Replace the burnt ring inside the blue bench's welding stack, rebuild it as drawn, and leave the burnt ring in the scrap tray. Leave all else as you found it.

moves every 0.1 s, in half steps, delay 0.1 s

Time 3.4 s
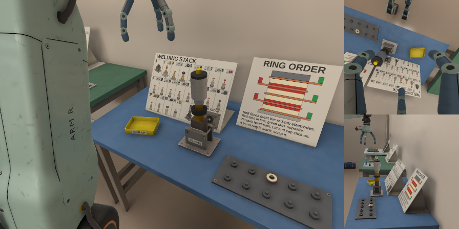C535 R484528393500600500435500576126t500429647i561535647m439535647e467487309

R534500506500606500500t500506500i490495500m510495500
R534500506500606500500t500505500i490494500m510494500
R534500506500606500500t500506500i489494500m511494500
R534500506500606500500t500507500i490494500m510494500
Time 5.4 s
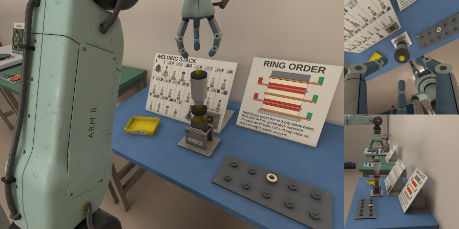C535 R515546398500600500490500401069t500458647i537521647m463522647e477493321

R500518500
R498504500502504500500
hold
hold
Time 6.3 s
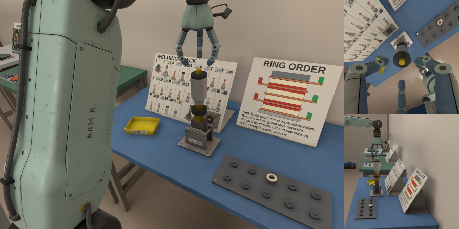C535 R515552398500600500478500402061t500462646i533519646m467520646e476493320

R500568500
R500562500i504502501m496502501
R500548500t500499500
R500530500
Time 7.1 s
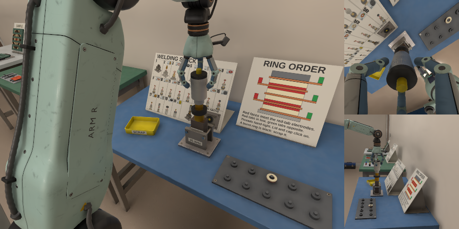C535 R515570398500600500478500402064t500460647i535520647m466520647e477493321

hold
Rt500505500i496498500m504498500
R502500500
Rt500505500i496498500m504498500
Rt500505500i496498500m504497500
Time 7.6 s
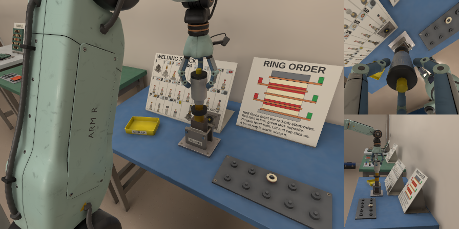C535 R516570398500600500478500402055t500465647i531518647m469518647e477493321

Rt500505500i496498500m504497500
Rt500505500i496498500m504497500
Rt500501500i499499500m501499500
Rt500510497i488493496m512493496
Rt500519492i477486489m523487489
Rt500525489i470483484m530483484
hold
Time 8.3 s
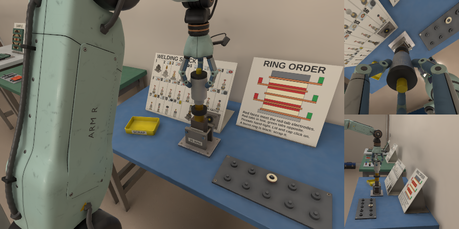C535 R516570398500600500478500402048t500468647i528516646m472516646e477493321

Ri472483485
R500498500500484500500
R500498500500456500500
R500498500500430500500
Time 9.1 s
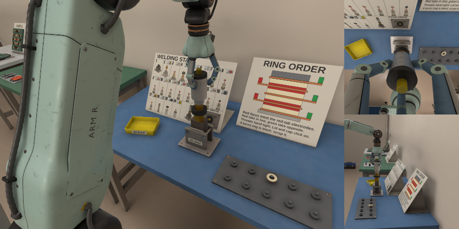C535 R516570398500600500562500422047t500469646i527516646m472516646e477493321

R500498500500394500500
R500498500500396500500
R502498500500394500500
R502498500500394500500
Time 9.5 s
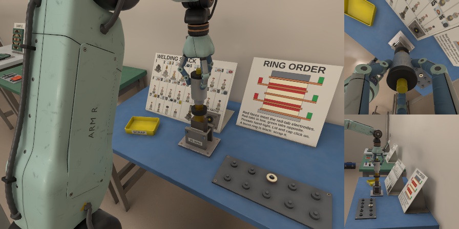C535 R515570398500600500598500481047t500469646i527516646m473517646e477493321

R502498500500394500500m529483485
R500498500500394500500
R500498500500394500500
R502498500500396500500i472484486m528483485
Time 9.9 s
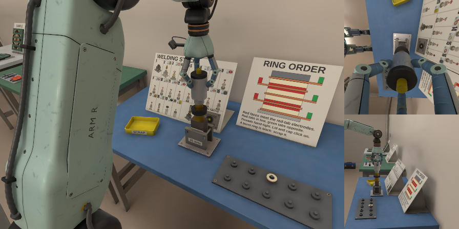C535 R515570398500600500575500566047t500469646i527515646m473516646e477493321

R502498502500396500500
R500498502500396500500
R500498502500394500500
R500498502500404500500
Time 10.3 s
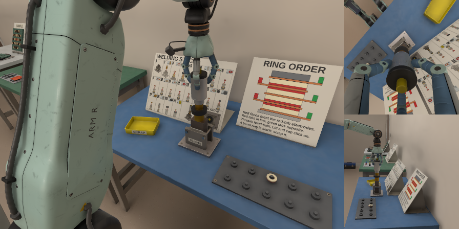C535 R516570398500600500514500599047t500469646i527516646m472516646e477493321

R500498502500420500500
R500498502500444500500
R500498502500476500500
hold
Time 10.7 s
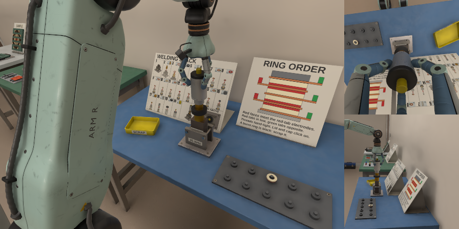C535 R516570398500600500464500593047t500469646i527516646m472516646e477493321

hold
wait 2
R500498502500504500500t500512496i485491494m515491494
R500498502500510500500t500501500i499500500m501500500
R500500502500530500500t500498500i502501500m498501500
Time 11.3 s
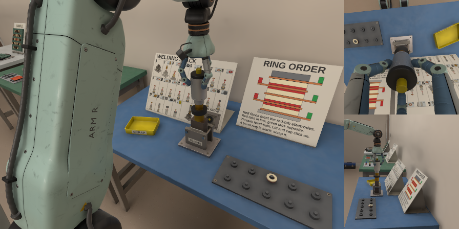C535 R516570398500600500464500593048t500468646i528515646m472516646e477493321

R500500500500554500500t500497500i503503500m496502500
R500500500500578500500t500494500i505504500m494503500
R500500500500598500500t500494500
R500500500500604500500t500496500
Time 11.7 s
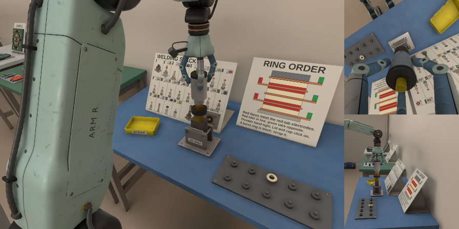C535 R516570398500600500511500599058t500463647i532518646m468519646e477493321

R500500500500604498500
R500500500500606498500
R500500500502608500500
R500500500502606500500
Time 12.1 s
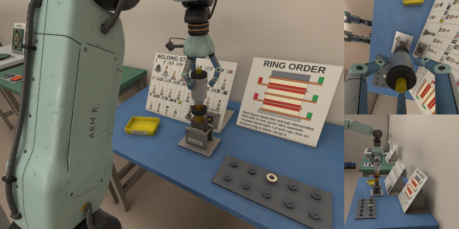C535 R516570398500600500585500552063t500460647i534520646m466520646e477493321

R500500500500604500500
R500500500500606500500
R500500500500606500500
R500500500500606500500
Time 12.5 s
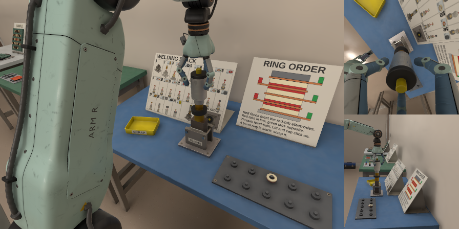C535 R516570398500600500599500485063t500460647i534520646m466520646e477493321

R500500500500606500500
R500500500500606500500
R500500500500606500500
R500500500500604498500
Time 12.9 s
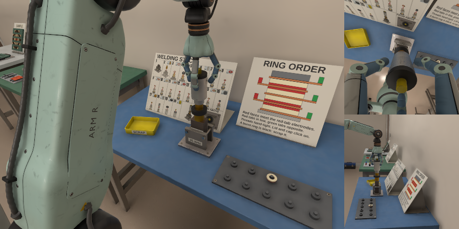C535 R516570398500600500558500418063t500460647i534520646m466520646e477493321

R500500500500602498500
R498500500500590500500
R500500500500570500500
R500500500500538500500
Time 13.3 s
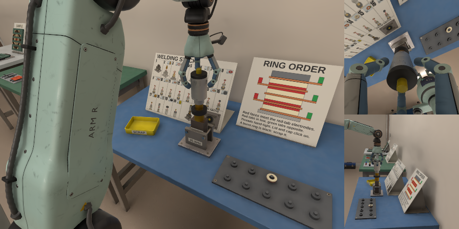C535 R516570398500600500490500401063t500460647i534520646m466520646e477493321

R500500500500512500500
hold
hold
R500500500500496500500t500505500i496498500m504498500
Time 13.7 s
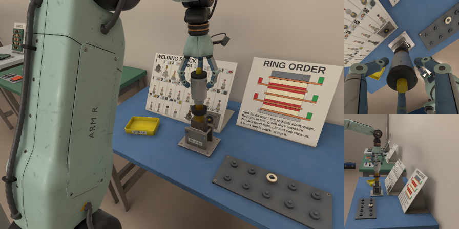C535 R516570398500600500479500402063t500460647i534520646m466520646e477493321

R500500500500494500500
R500500500500494500500t500505500i496498500
R500500500500490500500t500505500i496498500m504498500
R500500500500472500500t500505500i496498500m504498500
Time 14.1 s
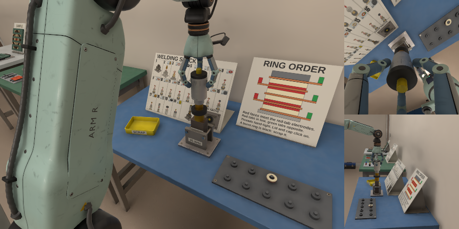C535 R516570398500600500483500401054t500465647i530518646m469518646e477493321

R500500500500450500500t500505500i496498500m504498500
R500500500500426500500t500504499i496497499m505497499
R500500500500404500500t500513495i484490494m516491494
R500500500500396500500t500522491i474484487m527485487
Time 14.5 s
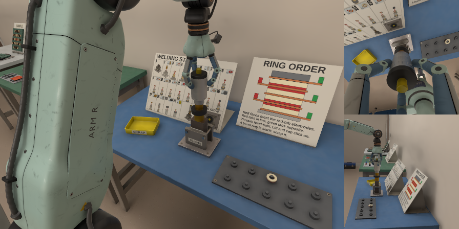C535 R516570398500600500528500404050t500468647i528517647m471517647e477493321

R500500500500394500500t500524490i472482485m529483485
R500498500500394500500
R500498500500394500500
R500498500500392500500
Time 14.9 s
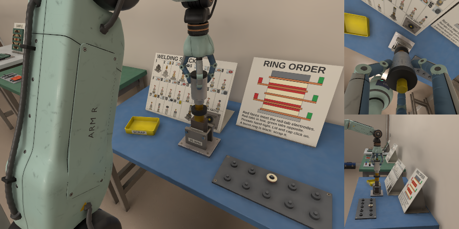C535 R515570398501600500593500463047t500469646i527516646m472516646e477493321

R500498500500394500500m529484485
R502498500500394500500
R502498500498392500500
R502500500498392500500
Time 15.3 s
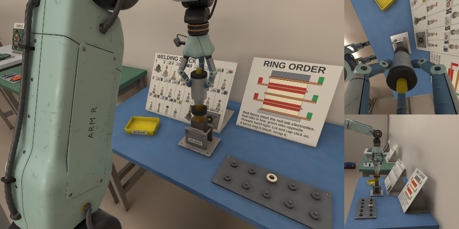C535 R515570398500600501595500532047t500469646i527516646m472516646e477493320

R500500500500394500500
R500498500500394500500
R502498502500394500500
R502498502500394500500
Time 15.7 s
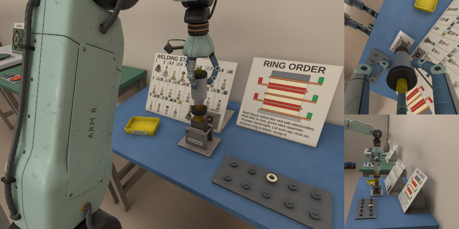C535 R515570398500600500542500591047t500469646i527516646m472516646e477493320

R500498500500392500500
R500500502500394500500
R500498502500394500500
R500498502500394500500
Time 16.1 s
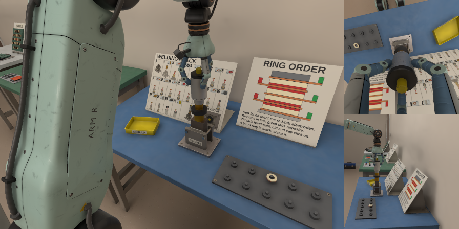C535 R516570398500600500463499593047t500469646i527516646m473516646e477493320

R500500502500394500500
R500498502500394500500
R500498502500396500500
R500498502500394500500
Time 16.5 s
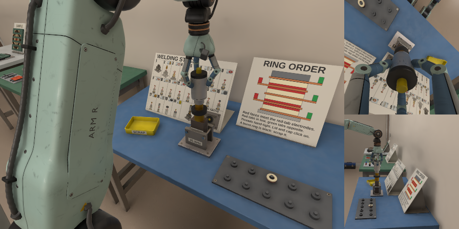C535 R516570398500600500404500527047t500469646i527516646m473516646e477493321

R500498500500394500500
R500498500500394500500t500524490m527483486
R498498502500398500500
R498498500500410500500
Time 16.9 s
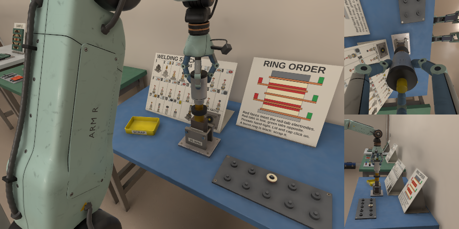C535 R516570398500600500409500458047t500469646i527516646m473516646e477493321

R500498500500430500500
R500500500500460500500
hold
hold
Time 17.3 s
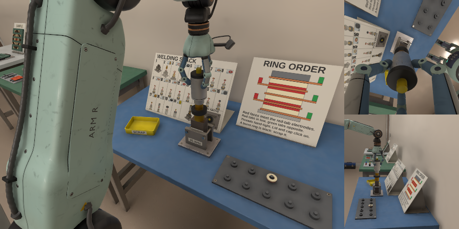C535 R516570398500600500435500424047t500469646i527516646m472516646e477493321

R500498500500500500500
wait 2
R498500500500504500500t500512496i486491494m515491494
R500500500500510500500t500499500i499500500m501500500
R500498500500530500500t500498500i502501500m498501500
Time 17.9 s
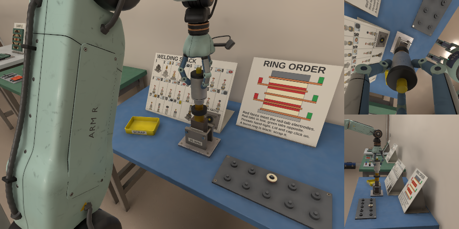C535 R516570398500600500434500425048t500468646i528516646m472516646e477493321

R500500500500554500500t500496500i503502500m496502500
R500500500500578500500t500494500i505503500m494503500
R500500500500596500500t500494500i505503500
R500500500500604500500t500497500
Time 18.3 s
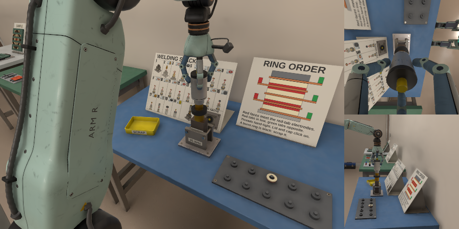C535 R516569398500600500407500463058t500463647i532518646m468519646e477493321

R500500500500606500500t500499500m499501500
R500500500500608500500
R500500500500606500500
R500500500500606500500
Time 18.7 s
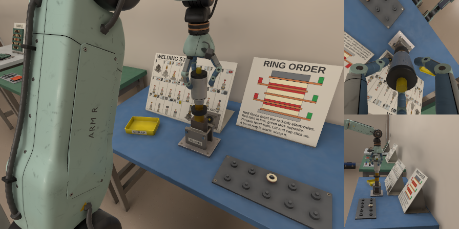C535 R516569398500600500410500543063t500461647i534520646m466520646e477493321

R500500500500606500500
R500500500500608500500
R500500500500606500500
R500500500500606500500
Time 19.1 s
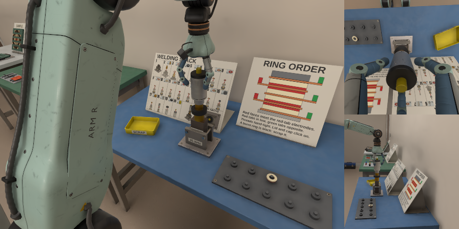C535 R516569398500600500469500595063t500461647i534520646m466520646e477493321

R500500500500606500500
R500500500500606500500
R500500500500606500500
R500500500500606500500
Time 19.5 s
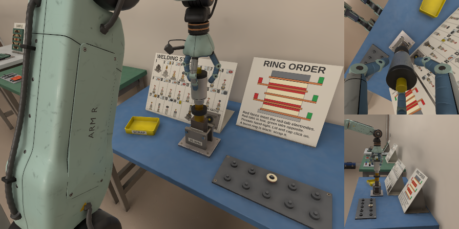C535 R516569398500600500547500588063t500461647i534520646m466520646e477493321

R500500500500606500500
R500500500500606500500
R500500500500606500500
R500500500500606500500
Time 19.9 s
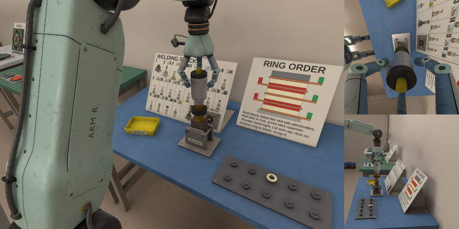C535 R516569398500600500599500517063t500461647i534520646m466520646e477493321

R500500500500606500500
R500500500500608498500
R500500500500606498500
R500500500500606500500
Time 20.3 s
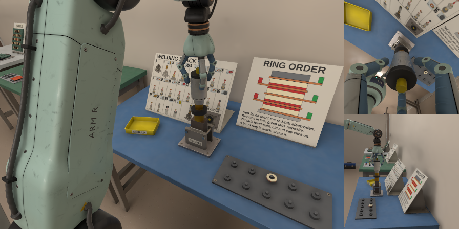C535 R516569398500600500585500448063t500461647i534520646m466520646e477493321

R500500500500604500500
R500500500500604500500
R500500500500602498500
R500500500500590498500
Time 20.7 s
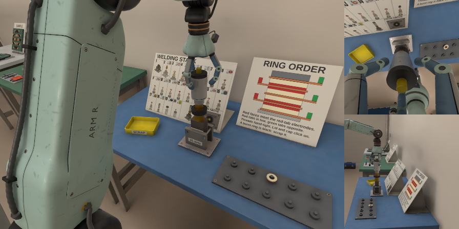C535 R516569398500600500521500402063t500461647i534520646m466520646e477493321

R500500500500570500500
R500500500500540500500
hold
hold
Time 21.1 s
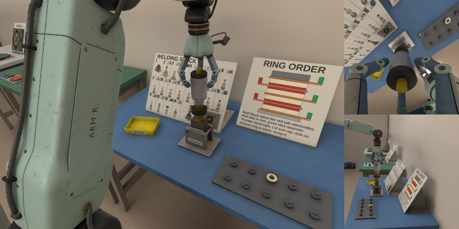C535 R516569398500600500478500402063t500461647i534520646m466520646e477493321

R500500500500496500500t500505500i496498500m504497500
R500500500500494500500
R500500500500492500500t500505500i496498500
R500500500500490500500t500505500i496498500m504498500
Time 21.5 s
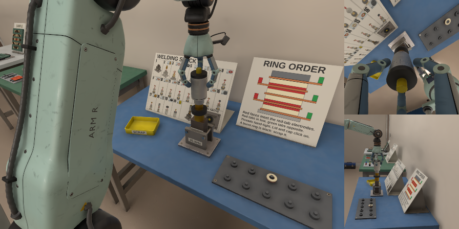C535 R516569398500600500481500402056t500465647i532518646m469518646e477493321

R500500500500474500500t500505500i496498500m504498500
R500500500500452500500t500501500i496498500
R500500500500424500500t500499500i500499500m499500500
R500500500500404500500t500510497i490494497m511494497
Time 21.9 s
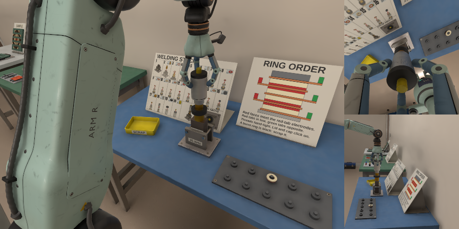C535 R516569398500600500510500400051t500467647i529517647m470517647e477493321

R500500500500396502500t500520493i479488491m522488491
R500500500500396502500t500526489i471483485m531483484
R500500500500394500500
R500498500500392500500i473483486
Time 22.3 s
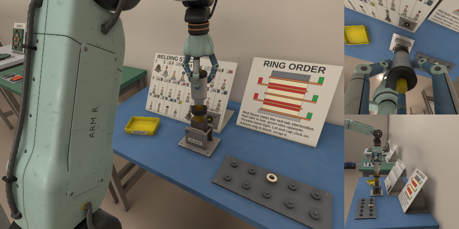C535 R516570398500600500578500437047t500469646i527516646m472516646e477493321

R500498500500394500500m529483485
R500498500500394500500
R500498500500394500500
R502498500500394502500
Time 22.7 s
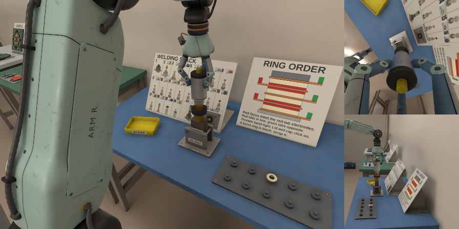C535 R515569398500600500599500512047t500469646i527516646m472516646e477493321

R502498500500392502500
R502498500500394500500
R502498500500394500500
R502498500500394500500
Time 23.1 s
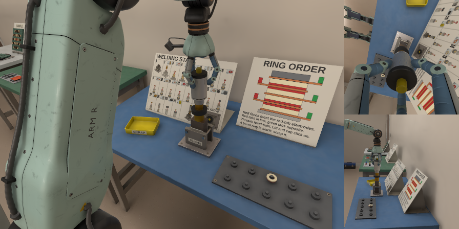C535 R515569398500600500559500581047t500469646i527516646m472516646e477493321

R502498502500392500500
R502498502500394500500
R500498502500394500500
R500498502500394500500t500524490i472485486m528482485
